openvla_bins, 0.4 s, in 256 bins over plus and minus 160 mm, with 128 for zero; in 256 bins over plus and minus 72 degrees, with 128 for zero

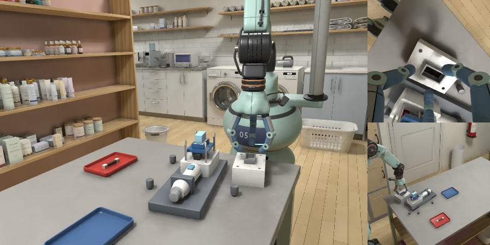R 181 61 753, 3 97 26, -30 25 -92, 50, tips 0 -33 147, 29 16 147, -29 17 147. Base. Camera 1145, -3 -97 -26

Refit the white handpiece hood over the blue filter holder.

128 144 132 128 128 128 90 128 128 128 128 128 128 128 128 128 128 128 128
